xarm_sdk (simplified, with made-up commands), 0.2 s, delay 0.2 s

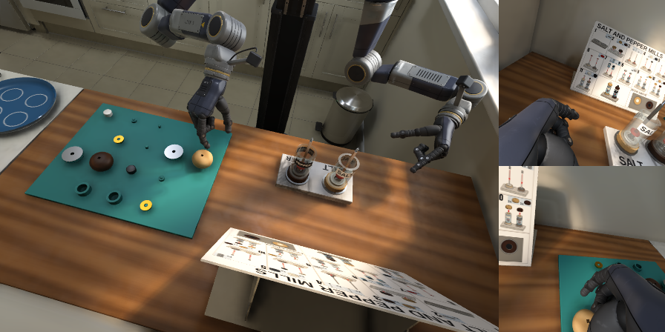R 519 -98 973, 17 28 -94, 88 -47 2, 38, tips 15 10 125, 15 83 126, 7 44 74, -10 40 66, -21 39 59. L 403 390 950, 30 -81 -50, -94 -34 0, 72, tips 15 12 123, 15 -106 124, 6 -44 74, -10 -40 66, -22 -39 59. Base. Camera 928 48 1463, -57 -8 -82, -24 97 7
right.set_servo_cartesian([519.4, -98.4, 973.4, 179.1, -19.1, 62.3])
right.set_gripper_position(341)
right.move_thumb(15.1, 10.0, 124.7)
right.move_index(15.4, 83.5, 125.5)
right.move_middle(6.7, 43.6, 74.3)
right.move_ring(-10.1, 40.2, 66.1)
right.move_little(-20.9, 39.3, 59.3)
left.set_servo_cartesian([402.8, 390.4, 950.3, -179.6, -59.9, -70.4])
left.set_gripper_position(637)
left.move_thumb(15.1, 12.3, 123.0)
left.move_index(15.3, -105.6, 123.7)
left.move_middle(6.2, -43.7, 74.2)
left.move_ring(-9.7, -40.2, 66.0)
left.move_little(-21.6, -38.6, 59.4)
base.move(0.0, 0.0, 0.0)

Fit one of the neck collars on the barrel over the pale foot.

right.set_servo_cartesian([524.5, -189.5, 940.6, 179.9, -27.4, 55.0])
right.set_gripper_position(359)
right.move_thumb(15.1, 9.3, 124.7)
right.move_index(15.5, 85.1, 125.5)
right.move_middle(6.7, 43.6, 74.5)
right.move_ring(-10.1, 40.2, 66.5)
right.move_little(-21.3, 39.3, 59.1)
left.set_servo_cartesian([402.8, 390.2, 950.7, -179.6, -59.9, -70.4])
left.set_gripper_position(636)
left.move_thumb(15.1, 12.0, 123.1)
left.move_index(15.4, -105.7, 124.1)
left.move_middle(6.0, -43.3, 74.7)
left.move_ring(-9.8, -40.2, 65.9)
left.move_little(-21.4, -38.6, 60.0)
